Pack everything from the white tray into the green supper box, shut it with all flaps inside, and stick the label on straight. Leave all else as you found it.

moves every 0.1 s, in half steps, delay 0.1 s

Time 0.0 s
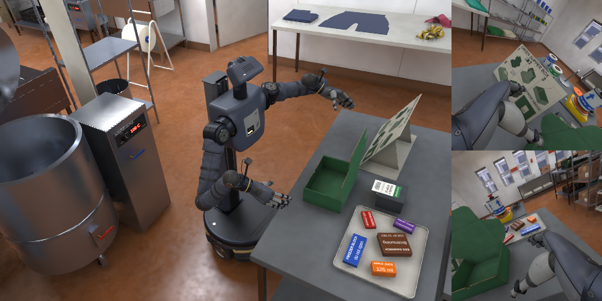C539 R536771515573552544550502414096t515488623i521606624m504606625r487607622l472604602e450811544 L630741621533546417413481455096t515512623i521394624m504394625r487393622l472396602e621758709

hold
R500496500 L500496500
R500484500e500484500 L500484500e500484500
R500470500e499470502 L500470500e499468502
R499458502e500460500 L499458502e500460500
R499450502e500454494 L499450502e502456494
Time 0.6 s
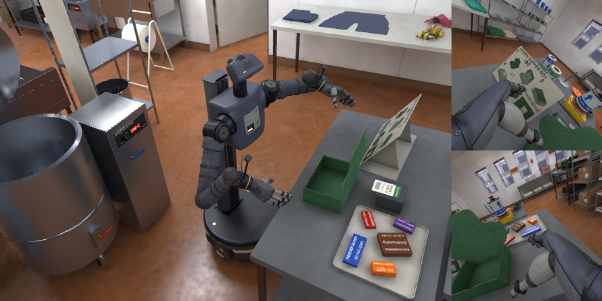C539 R536766515573552544550502414096t515488623i521606624m504606625r487607622l472604602e450807544 L630736621533546417413481455096t515512623i521394624m504394625r487393622l472396602e621754708

R500450500e500454494 L500450500e502456494
R501458498e501458498 L501458498e501458498
R500460500e500460500 L500460500e500460500
R500460500e499462502 L499460502e500460500
R500460500e499460502 L500460500e500460500
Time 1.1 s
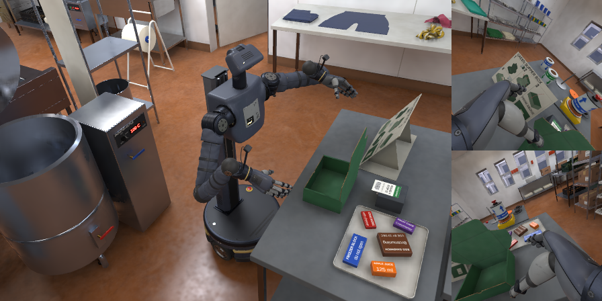C539 R536753515573552544551502414096t515488623i521606624m504606625r487607622l472604602e451795543 L630723621533546417413481455096t515512623i521394624m504394625r487393622l472396602e621743708

R500460500e499460502 L500460500e500458500
R500460500e500460500 L500460500e500458500
R499462502e499462502 L500462500e499460502
R499470502e499468508 L500472500e497464508
R500486500e499482510 L500486500e497478508
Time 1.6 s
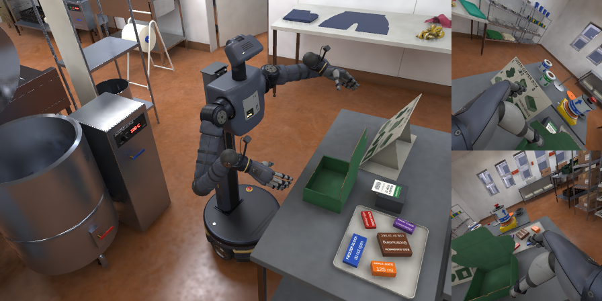C539 R536743515573552544550502414096t515488623i521606624m504606625r487607622l472604602e451783543 L630713621533546417413481455096t515512623i521394624m504394625r487393622l472396602e621731708

hold
hold
hold
hold
R473502493491502501500 L497498501
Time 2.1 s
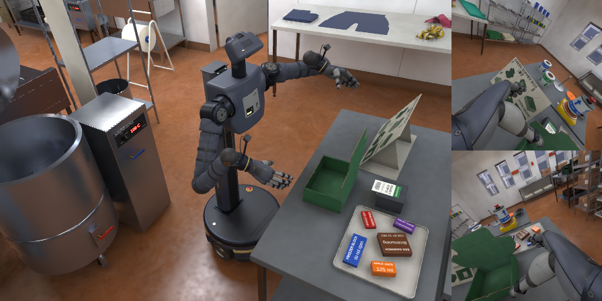C539 R537741515573552544550502414096t515488623i521606624m504606625r487607622l472604602e450781544 L630711621533546417413481455096t515512623i521394624m504394625r487393622l472396602e621729709

R442508484482502504500
R419514477475504506500
R406516472468504508500
R402516473465504509500
R400518472466504507500
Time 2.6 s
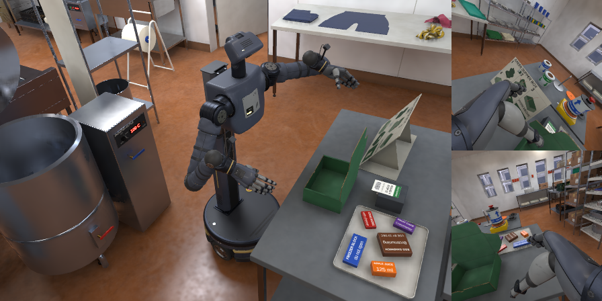C539 R517745509571564528548485414096t515488623i521606624m504606625r487607622l472604602e441783551 L630711621533546417413481455096t515512623i521394624m504394625r487393622l472396602e621728709

R400520470466504507500
R400520470467506510500e483516543
R400518470467506510500
R400520470466504507500
R400522470466504507500
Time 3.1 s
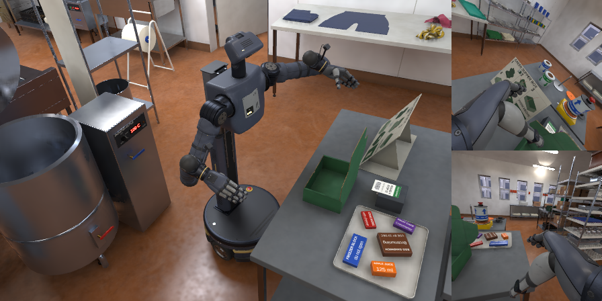C539 R489750500566575502546461420096t515488623i521606624m504606625r487607622l472604602e434787564 L630711621533546417413481455096t515512623i521394624m504394625r487393622l472396602e621728709

R400520472468504508500
R400520472467504510500
R402522471465506509500
R402522471466506507500
R402520471466506507500
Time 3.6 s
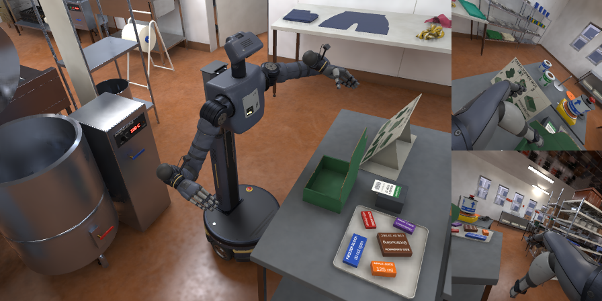C539 R460757491560576474546441434096t515488623i521606624m504606625r487607622l472604602e432790572 L630711621533546417413481455096t515512623i521394624m504394625r487393622l472396602e621728709

R402522471467504510500
R406522472469504510500
R425516478474504508500
R448512484482504504500
R475506492
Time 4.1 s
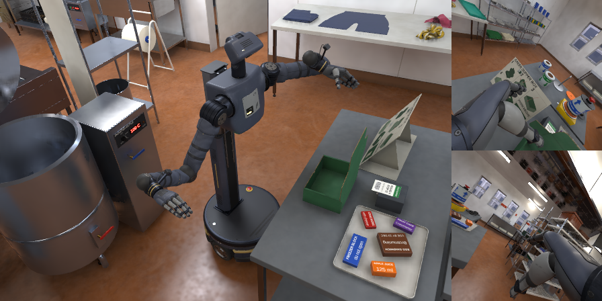C539 R436762484553569451549428451096t515488623i521606624m504606625r487607622l472604602e431789572 L630711621533546417413481455096t515512623i521394624m504394625r487393622l472396602e621728709

R494500498497502501500
R500500500
hold
R500500500
L500500500 B499500495
B497500485
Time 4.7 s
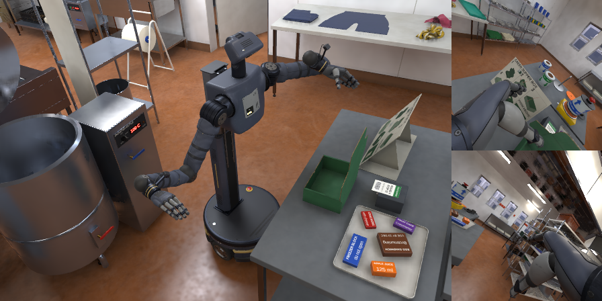C539 R434762483552568449549427452096t515488623i521606624m504606625r487607622l472604602e431789572 L630711621533546417413481455096t515512623i521394624m504394625r487393622l472396602e621728709

B494500474
R496500501 L498498499 B492500464
L496498499 B490500455
R497500501 B489501447
B487501440
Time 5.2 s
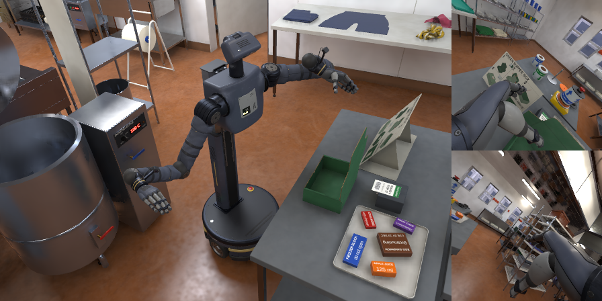C539 R413762493546568443543427447096t515488623i521606624m504606625r487607622l472604602e420789582 L623711609523546414408481465096t515512623i521394624m504394625r487393622l472396602e624728697

R497500501 B486501434
B485501430
L498498499 B484501426
B483501423
B483501422
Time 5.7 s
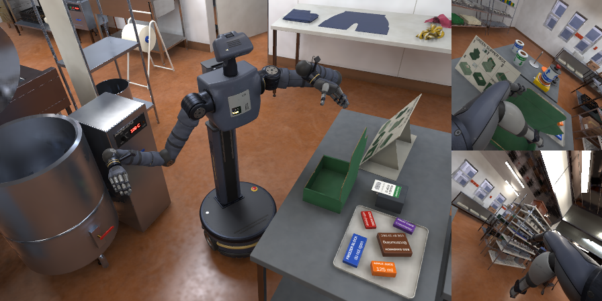C539 R369762525530568433528427438096t515488623i521606624m504606625r487607622l472604602e399788609 L602711582501546411402481489096t515512623i521394624m504394625r487393622l472396602e626728667

R501498503 B483501423
B483501425
B484501429
R500500500 B485501434
B487501439
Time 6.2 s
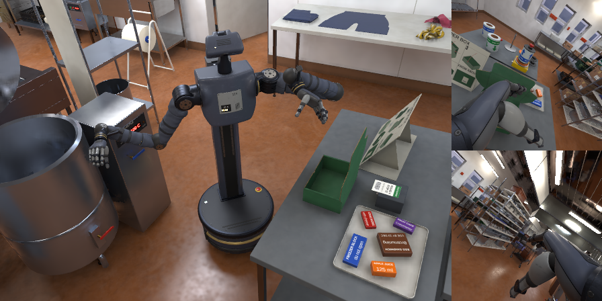C539 R332762574510568427509427432096t515488623i521606624m504606625r487607622l472604602e385789645 L572711561475546415404481518096t515512623i521394624m504394625r487393622l472396602e619728634

L502502501 B489501446
B490501455
R503500497 B492500465
L504500501 B494500474
B496500483
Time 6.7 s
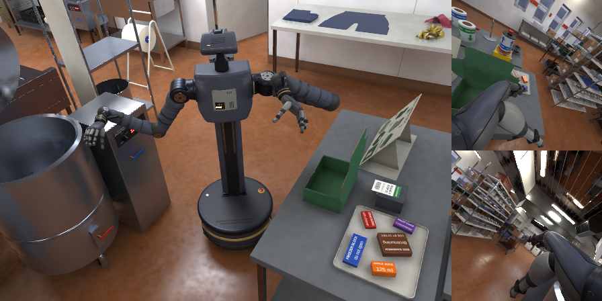C539 R317762608496568427496427432096t515488623i521606624m504606625r487607622l472604602e382789671 L550711552460546421409481536096t515512623i521394624m504394625r487393622l472396602e609729615

R501498496 L503500499
B505500496
B513500492
B522500485
B531500479
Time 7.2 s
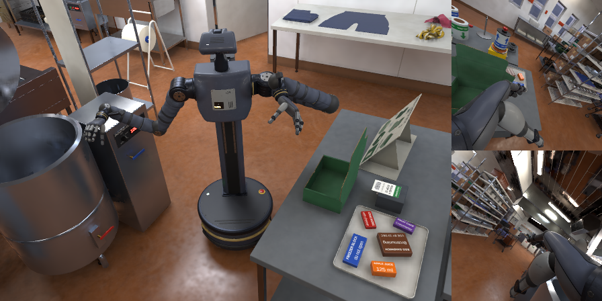C539 R314762616492568427493427433096t515488623i521606624m504606625r487607622l472604602e382789673 L544711548455546423411481540096t515512623i521394624m504394625r487393622l472396602e607728609

B540499472
R499502497 L498502495 B547499467
B552498464
B558498460
B562498458
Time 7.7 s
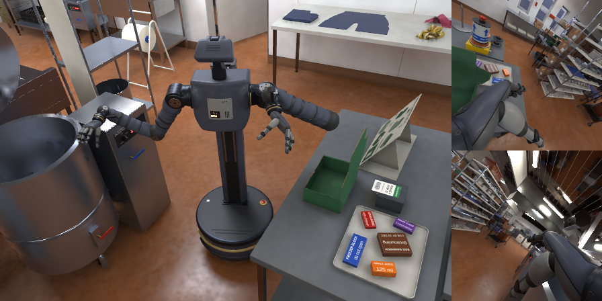C539 R306762612484568428485427434096t515488623i521606624m504606625r487607622l472604602e380789661 L527711519447546429416481550096t515512623i521394624m504394625r487393622l472396602e597729572

B565498456
R498502499 B567497453
B568497453
B567497455
B565497457
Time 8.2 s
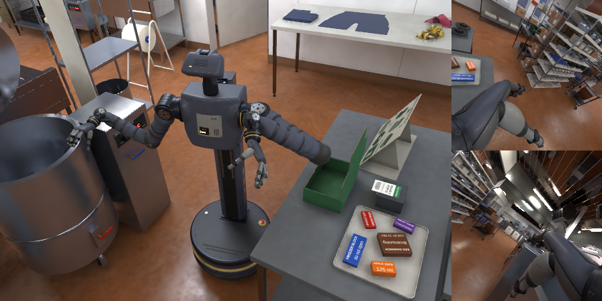C539 R294762607472568432474427437096t515488623i521606624m504606625r487607622l472604602e375789643 L495711477436546439426481564096t515512623i521394624m504394625r487393622l472396602e573729518

B562498459
B558498462
B552498464
B545498469
B538499476
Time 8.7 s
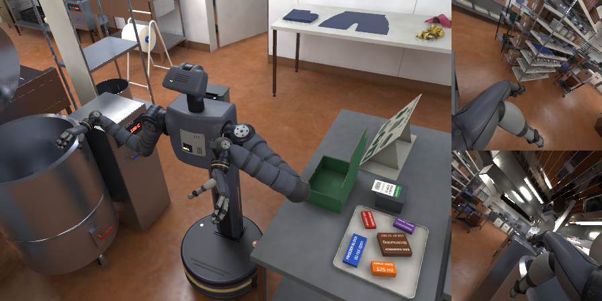C539 R283762604462568437465427441096t515488623i521606624m504606625r487607622l472604602e368789627 L463711446427546449436481574096t515512623i521394624m504394625r487393622l472396602e543728472

R503498503 B530499481
B521499486
R502498501 L505498504 B511499492
hold
hold
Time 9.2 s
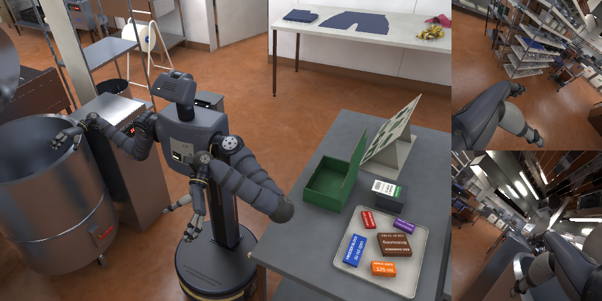C539 R276762603458568441460427444096t515488623i521606624m504606625r487607622l472604602e364789621 L443712431424546455442481579096t515512623i521394624m504394625r487393622l472396602e528728454

hold
hold
hold
B500500501
B500500503
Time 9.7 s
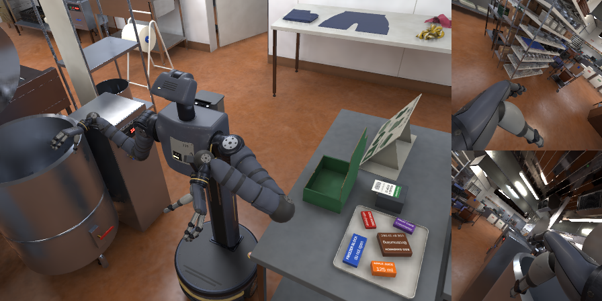C539 R276762603457568440460427445096t515488623i521606624m504606625r487607622l472604602e364789621 L443711432424546455442481579096t515512623i521394624m504394625r487393622l472396602e528728454

B501500507
B501500512
B501500516
B502500520
B502500524
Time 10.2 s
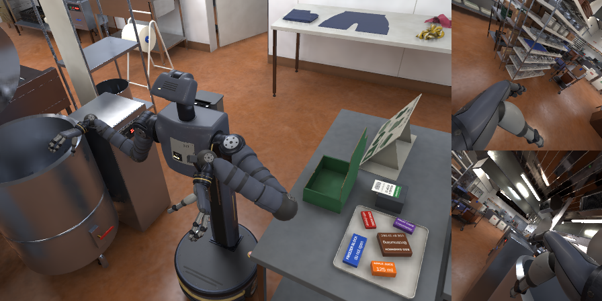C539 R275762597459568439462427443096t515488623i521606624m504606625r487607622l472604602e362789617 L448711431425546452439481577096t515512623i521394624m504394625r487393622l472396602e532729456

R501500498 L502500501 B502500528
B503500532
B503500536
L501500498 B503500540
B504500543
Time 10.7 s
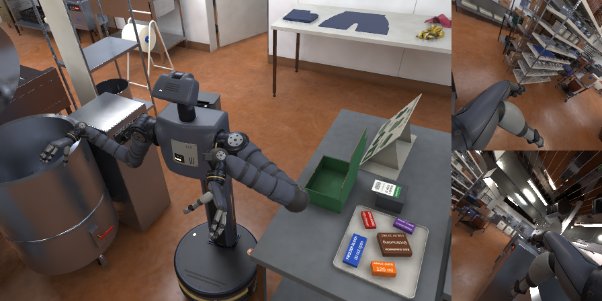C539 R273762579466568435468427440096t515488623i521606624m504606625r487607622l472604602e357789606 L461711431430546445432481571096t515512623i521394624m504394625r487393622l472396602e544728465

B504500546
R501500498 B504500550
L502500501 B504500553
B505500557
R500498500 B505500560
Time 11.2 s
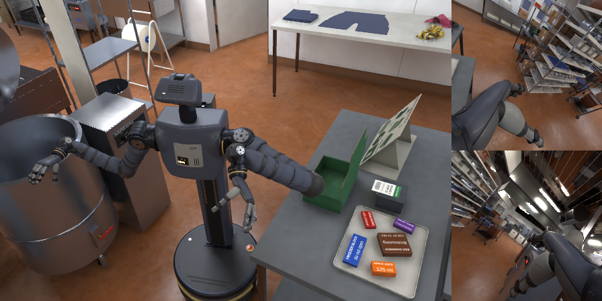C539 R274762541479568430481427435096t515488623i521606624m504606625r487607622l472604602e351789586 L488711433442546432419481556096t515512623i521394624m504394625r487393622l472396602e561728482

B505500563
B506500565
R500500500 B506500568
B506500571
B506500573
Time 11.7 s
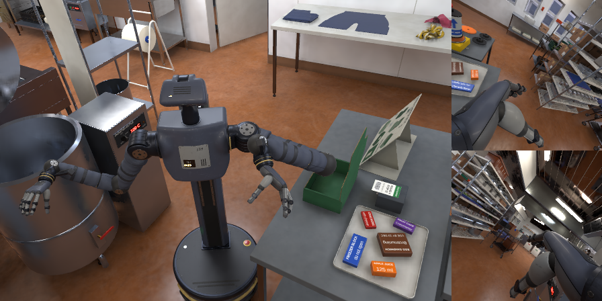C539 R285762496497568427497427432096t515488623i521606624m504606625r487607622l472604602e349789558 L520711444461546420408481534096t515512623i521394624m504394625r487393622l472396602e578728509

B506500575
B507500578
R502500501 B507500580
L502500501 B507500581
B507500582
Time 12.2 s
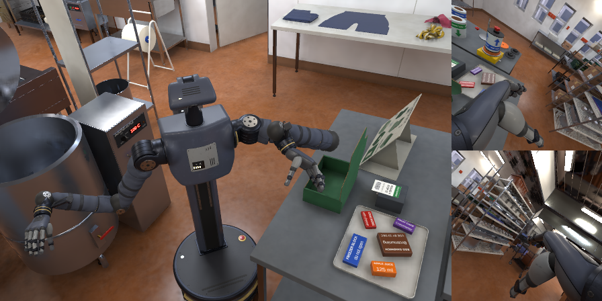C539 R313762448518568429517427434096t515488623i521606624m504606625r487607622l472604602e356789526 L552711466485546412402481506096t515512623i521394624m504394625r487393622l472396602e590728546

B507500584
R500498500 B507500586
B507500586
B508500586
B508500587
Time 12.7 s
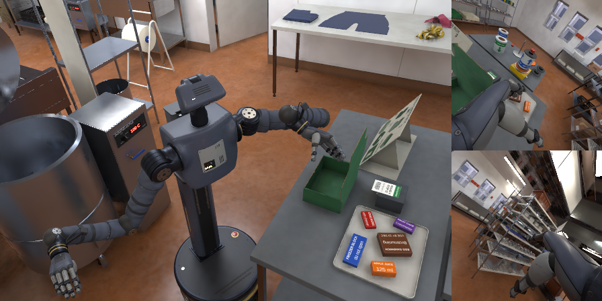C539 R358762407540568439537427443096t515488623i521606624m504606625r487607622l472604602e374789495 L579711500514546412405481475096t515512623i521394624m504394625r487393622l472396602e589728588

B507500588
B507500588
B508500587
B508500587
B507500587
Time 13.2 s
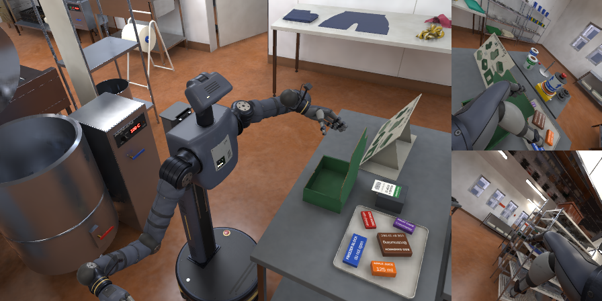C539 R415762382558568455554427458096t515488623i521606624m504606625r487607622l472604602e401789470 L594711542541546421418481446096t515512623i521394624m504394625r487393622l472396602e575728628

B507500586
B508500584
B508500583
B507500582
B507500580
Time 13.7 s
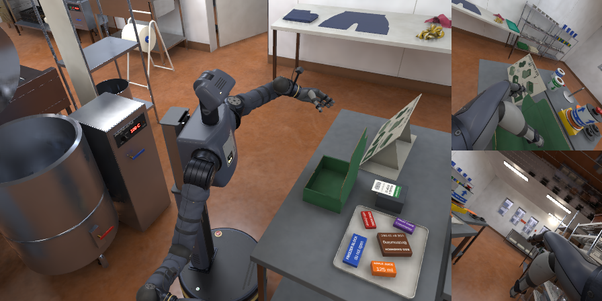C539 R476762377569568475564427477096t515488623i521606624m504606625r487607622l472604602e435789456 L594711585564546439440481422096t515512623i521394624m504394625r487393622l472396602e549728661

B507500578
B506500576
B506500574
B507500571
R498500499 B507500569
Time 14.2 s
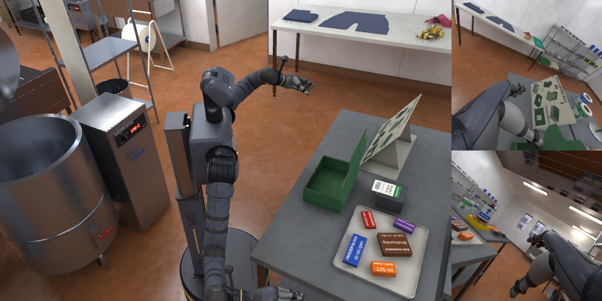C539 R530762389573568497568427497096t515488623i521606624m504606625r487607622l472604602e467789453 L583711623579546460465481408096t515512623i521394624m504394625r487393622l472396602e517728682

B506500566
L500500500 B505500563
B505500560
B505500556
L501500498 B505500553
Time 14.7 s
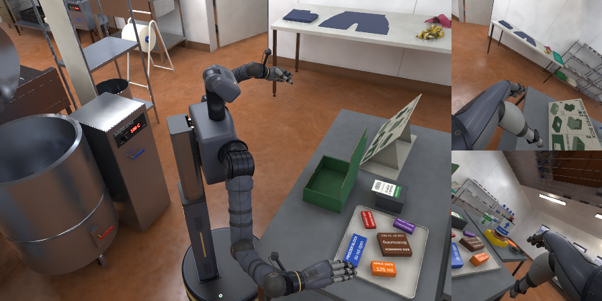C539 R571762411572568515567427514096t515488623i521606624m504606625r487607622l472604602e495789458 L565711651587546481489481403096t515512623i521394624m504394625r487393622l472396602e487728692

B505500550
R498500499 B504500546
R498500499 B504500542
B504500538
B503500534
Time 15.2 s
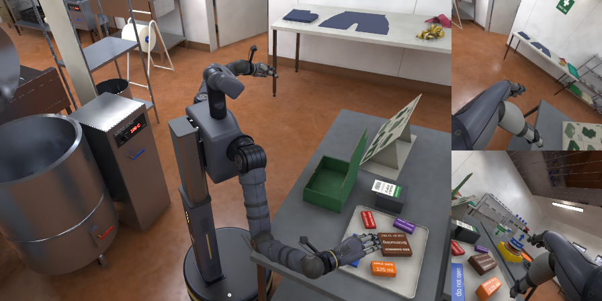C539 R595762432568568527564427525096t515488623i521606624m504606625r487607622l472604602e514789466 L549711667589546496505481402096t515512623i521394624m504394625r487393622l472396602e463728695

B502500530
R499500497 B502500525
L501500498 B502500522
B502500518
R498500499 B502500514
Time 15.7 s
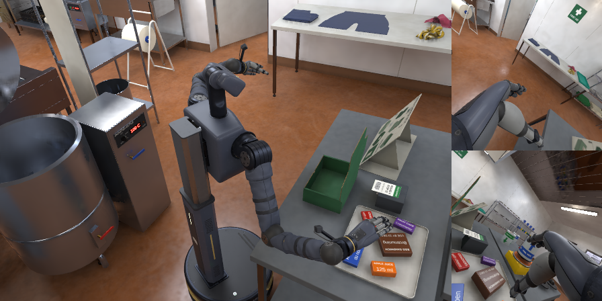C539 R611762450564568535560427533096t515488623i521606624m504606625r487607622l472604602e525789473 L535711677589546507518481404096t515512623i521394624m504394625r487393622l472396602e449729694

L502500501 B501500509
B501500506
hold
hold
hold
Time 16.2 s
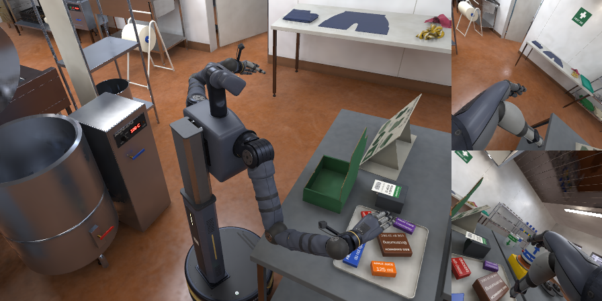C539 R615762455563568537559427535096t515488623i521606624m504606625r487607622l472604602e528789475 L532711680588546510521481404096t515512623i521394624m504394625r487393622l472396602e445729694

hold
Ri500501500 B500500500
Rt500496498i500506497m500503498r500501500
Rt497487494i500515492m500510494r500506497l500503498
Rt500480488i500519488m500514491r500515491l500507495
Rt501480486i500519487m500520486r500517488l498515488
Rt500487489i500513488r500517487l498516485
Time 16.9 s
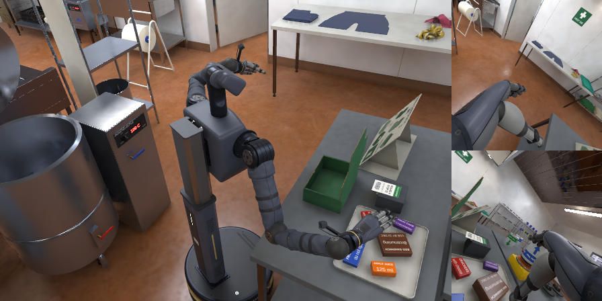C539 R615762455563568537559427535096t514477618i521617619m504615620r487613619l472606601e528789475 L532711680588546510521481404096t515512623i521394624m504394625r487393622l472396602e445729694

Rt500494494m500510492
Rt500498497r500507494
Rl499504496
R502502501497498501500t500505505i500493506m500493506r500493506l501494505
R511506504492492504500t500512509i500487510m500488510r500488510l501495505
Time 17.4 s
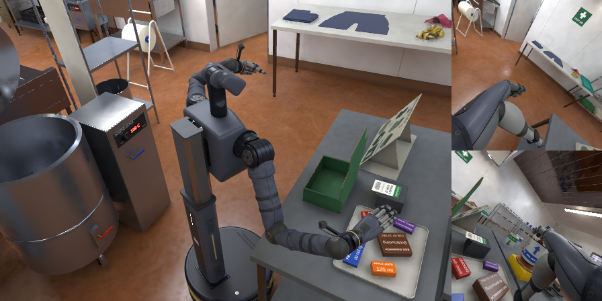C539 R615762455563568537559427535096t515464607i521629607m504630608r487631605l471620589e528789475 L532711680588546510521481404096t515512623i521394624m504394625r487393622l472396602e445729694

R521512507487484506500t500512509i500487510m500488510r500487510l501495505
R528516512482478509500t500511506i500494504m500494504r500494504l500497503
R533520514478476509500t500506504i500495504m500494504r500495503
R535520514477474511500t500504502i500497502m500496502
R535520514477474511500t500500501i500496502m500497501r500497502
